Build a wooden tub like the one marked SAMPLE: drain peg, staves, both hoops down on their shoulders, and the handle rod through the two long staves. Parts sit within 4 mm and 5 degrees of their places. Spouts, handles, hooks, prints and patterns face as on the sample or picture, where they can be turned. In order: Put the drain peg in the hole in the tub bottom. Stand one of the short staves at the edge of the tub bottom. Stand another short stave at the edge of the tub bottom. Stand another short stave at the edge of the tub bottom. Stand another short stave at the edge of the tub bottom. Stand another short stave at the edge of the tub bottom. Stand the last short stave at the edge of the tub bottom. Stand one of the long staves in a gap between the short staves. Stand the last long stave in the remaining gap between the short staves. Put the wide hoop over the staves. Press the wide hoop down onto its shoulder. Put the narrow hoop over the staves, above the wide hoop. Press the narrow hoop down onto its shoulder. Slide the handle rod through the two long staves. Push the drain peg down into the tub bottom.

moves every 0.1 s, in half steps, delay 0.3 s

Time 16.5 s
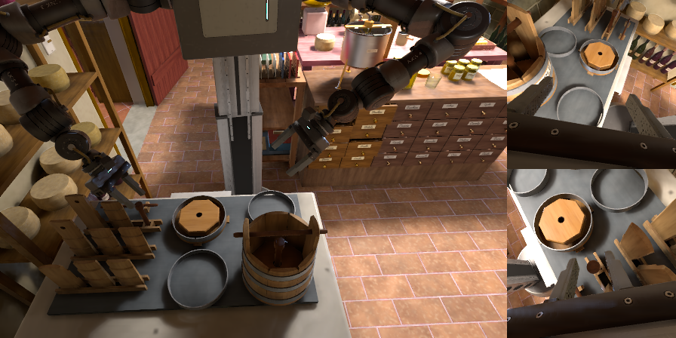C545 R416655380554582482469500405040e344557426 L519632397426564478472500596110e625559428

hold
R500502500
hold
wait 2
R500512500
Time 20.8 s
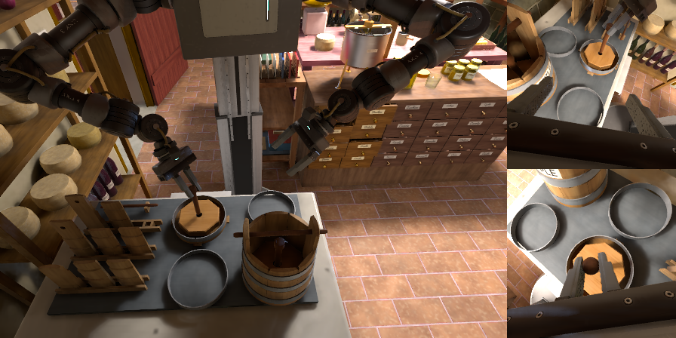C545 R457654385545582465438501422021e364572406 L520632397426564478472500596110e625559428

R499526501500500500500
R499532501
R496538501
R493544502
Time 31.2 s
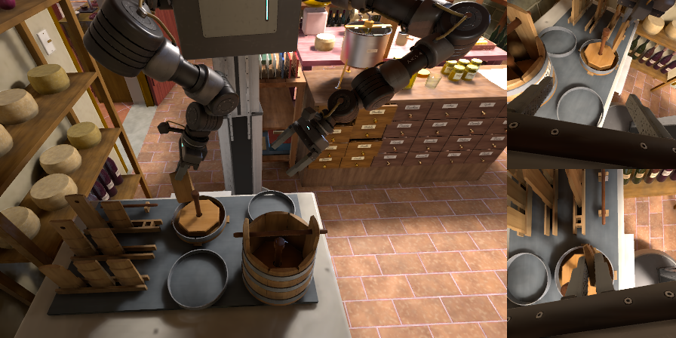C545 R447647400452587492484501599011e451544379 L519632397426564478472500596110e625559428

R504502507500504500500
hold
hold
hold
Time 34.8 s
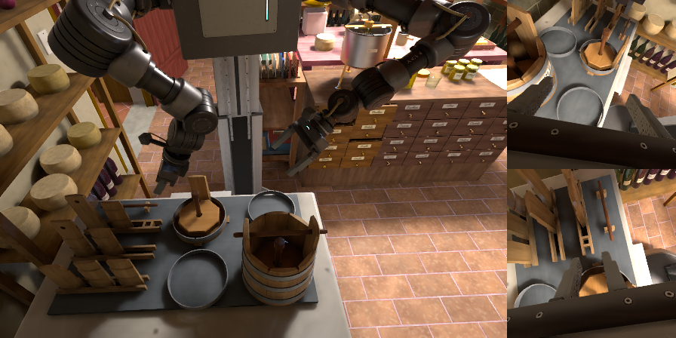C545 R429648385447585499497499600031e432540376 L519632396426564478472500596110e625559428

R406516428e427526510
R411516433499500504500e431528514
R430512446e449526512
R451508461e466520509
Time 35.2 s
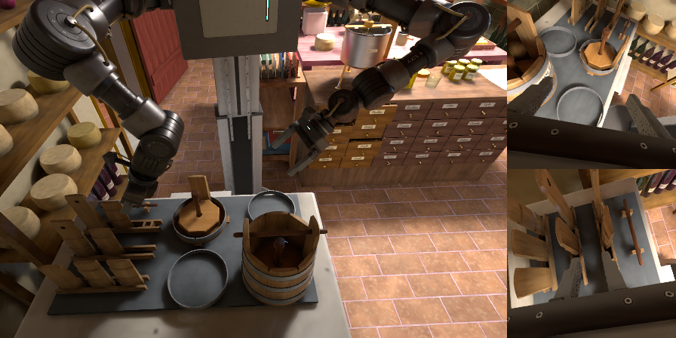C545 R407651368444583499498500600031e411544377 L519632397426564478471500596110e625559428

R477504481e485508504
Re493508502
R501498499
hold
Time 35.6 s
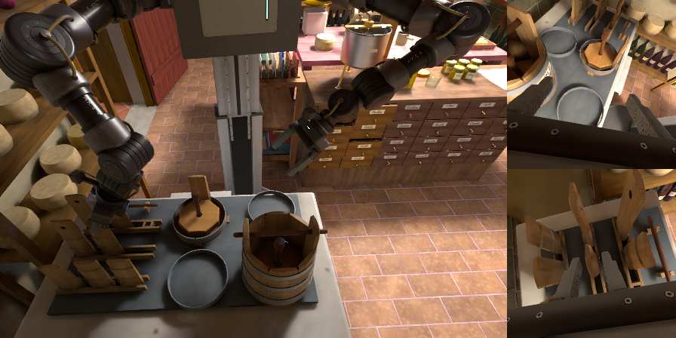C545 R394653359443582499498500600031e404548379 L519632396427564478472500596110e625558428

hold
R500518500
R500534500
R501540501e504544504
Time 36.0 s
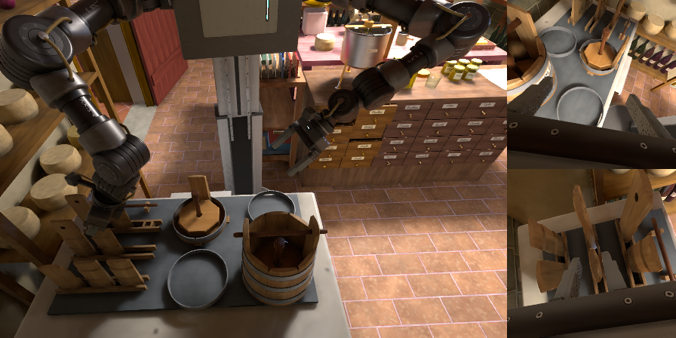C545 R393653358443582498497500600031e403549379 L519632397426564478472500596110e625559428

R503534500e500540506
R500522500
hold
hold
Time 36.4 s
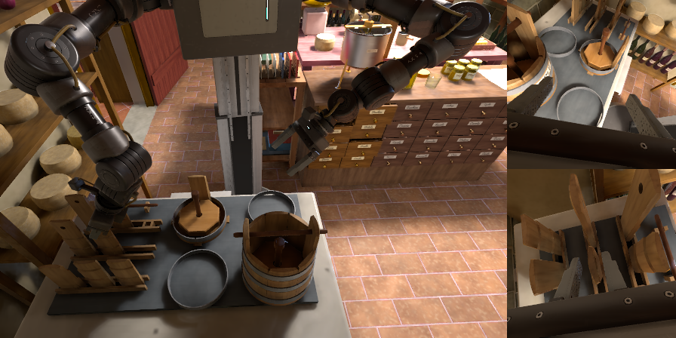C545 R394659358443582498497500600031e404554380 L519632397426564478472500596110e625559428

R501500501500500500469
hold
hold
hold
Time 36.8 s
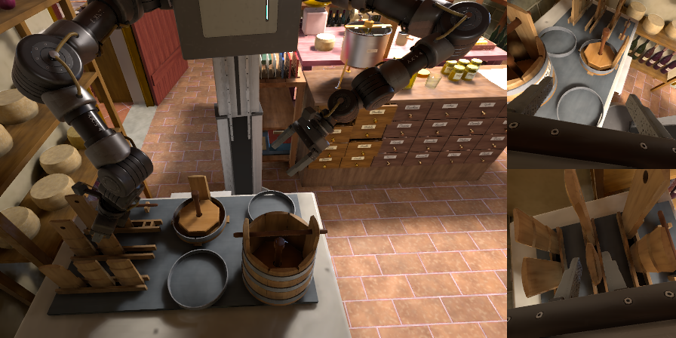C545 R394662358443582498497500600031e404557380 L519632397426564478472500596110e625559428

hold
hold
hold
hold
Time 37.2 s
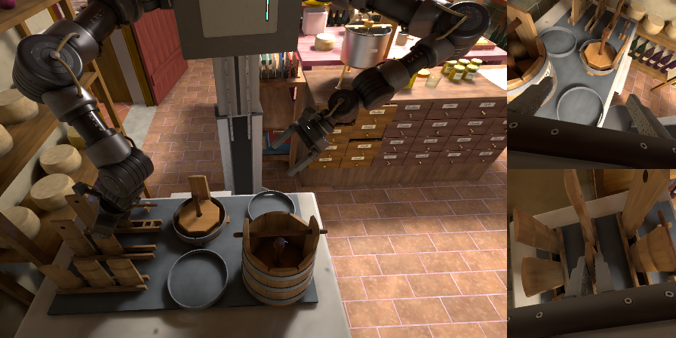C545 R394662358443582498498500600012e404557380 L519632397426564478472500596110e625559428

R499478501
R501454501501498501500
R518434504500492500500
R543428508500486500500
R572444512500476500500e534458488
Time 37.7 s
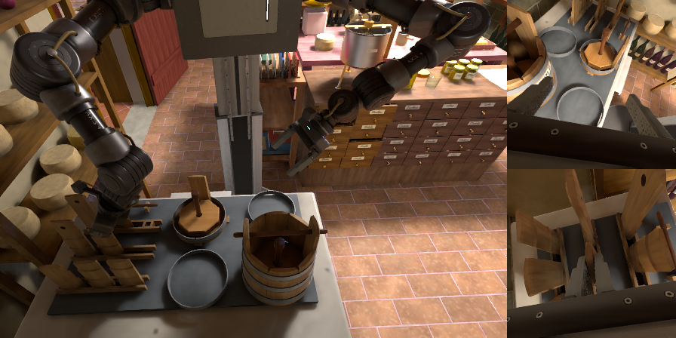C545 R394658358443582498497500600011e403554380 L519632396426564478472500596110e625559428

R595466514501468501500e573462482
R609486517501464501500e589476483
R613494518500464500500e596488487
R612500520500466500500e607492493
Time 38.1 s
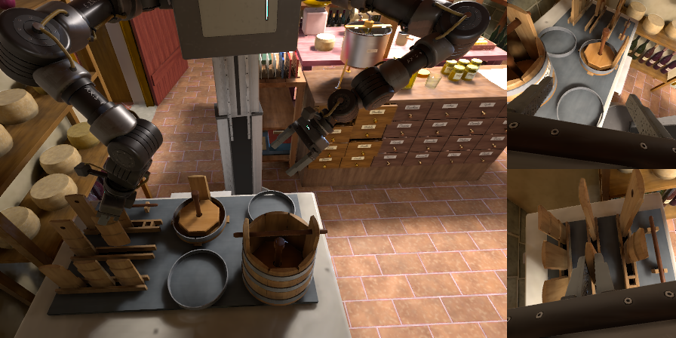C545 R407647360444582489481500598011e409544378 L519632397427564478472500596110e625559428

R608506518500468500500e610494498
R611506518500470500500
R612508520500470500500
R613508521500470500500e596514516
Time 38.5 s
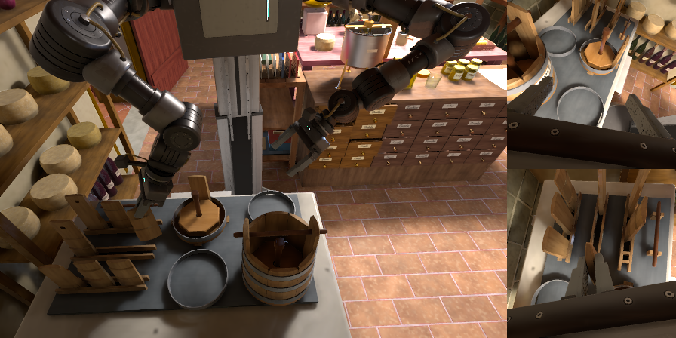C545 R427646363447582477461500592011e424543376 L520632396426564478472500596110e625559428

R612506520500470500500e611498524
R609504520500470500500e606492528
R602504518500472500500e591500530
R581502514501478499500
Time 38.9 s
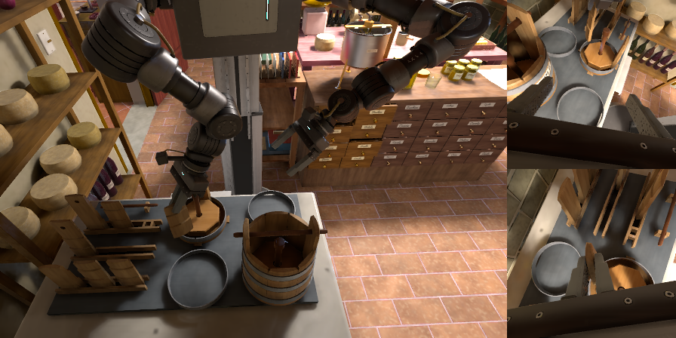C545 R449648367453582467442500582011e444544378 L519632396426564478472500596110e625559428

R555502512500486497500
R527502504499492499500
hold
R500500500
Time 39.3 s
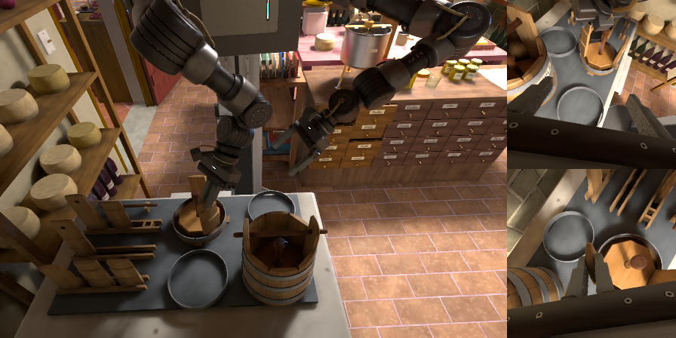C545 R468648370459582459429500570011e463544383 L520632397426564478472500596110e625558428

hold
hold
R490502510
R483506517501500499500
R483514517
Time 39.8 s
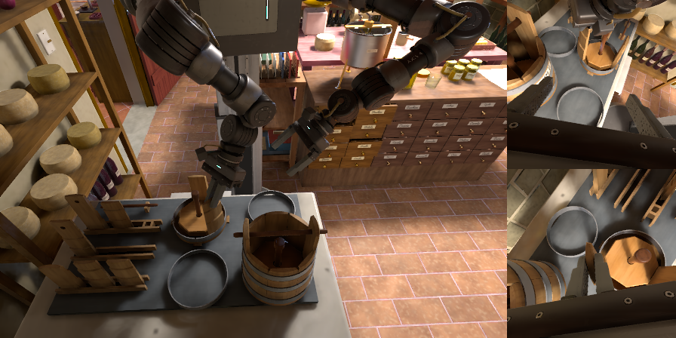C545 R470649371461582458427500569011e465544384 L519632397426564478472500596110e625559428

R489518511
R494522506
R499522501
R501524501
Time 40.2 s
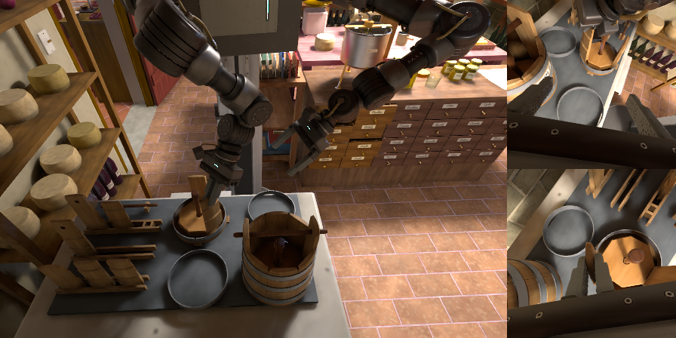C545 R468651373461582458427500569011e464546384 L519632397426564478472500596110e625559428

R501526501
R499526501
R499522501
R499514501500500500500
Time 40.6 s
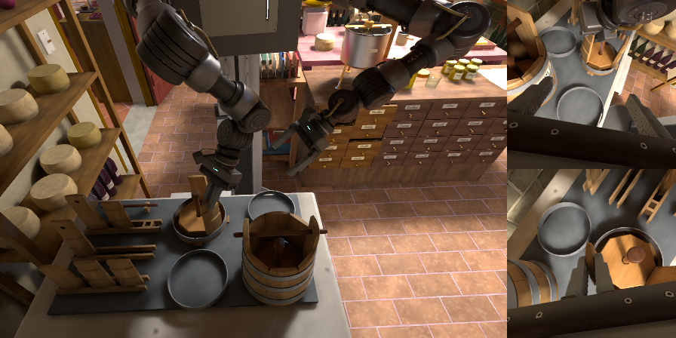C545 R467655374461582458427501569011e464550384 L520632397426564478472500596110e625559428

hold
hold
hold
hold
